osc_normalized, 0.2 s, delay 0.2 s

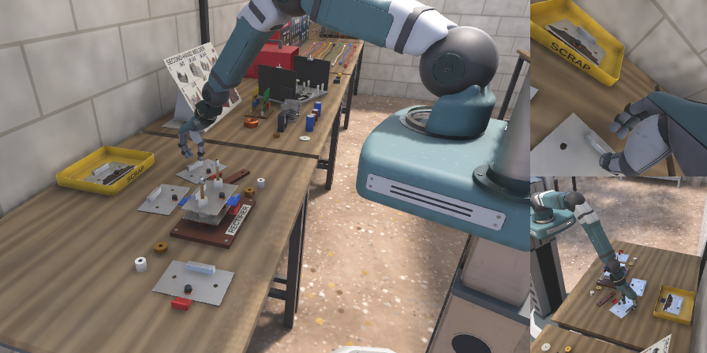R 730 -45 47, -7 -4 -100, 100 -2 -7, 32, tips 15 23 124, 24 70 125, 7 70 125. Base. Camera -23 687 552, 48 -73 -49, -83 -56 2

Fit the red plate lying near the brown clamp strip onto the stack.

[-0.002, 0.002, -0.020, 0.000, 0.000, 0.000, 0.34, 0.000, 0.000, 0.000, 0.000, 0.000, 0.000, 0.000, 0.000, 0.000, 0.000, 0.000, 0.000]
